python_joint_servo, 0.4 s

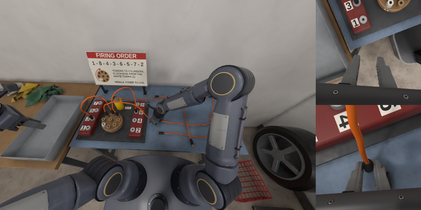R joints -24 46 6 112 -22 18 -27, 399 63 49, 10 35 -93, 96 -27 0, 17. L joints -20 -28 -47 95 -29 88 -57, 218 500 312, 18 -9 -98, -43 -90 0, 28. Torso joints 495. Base. Head 3 53. Camera 46 6 701, 60 3 -80, 5 -100 0
right.servo_j([-0.424, 0.805, 0.109, 1.947, -0.377, 0.320, -0.468])
right.gripper.move(0.017)
left.servo_j([-0.351, -0.493, -0.815, 1.654, -0.502, 1.533, -0.990])
left.gripper.move(0.028)
torso.move(0.495)
base.move(0.000, 0.000, 0.000)
head.move(0.049, 0.921)

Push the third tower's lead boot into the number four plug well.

right.servo_j([-0.142, 0.605, 0.419, 2.131, -0.287, 0.187, -0.600])
right.gripper.move(0.000)
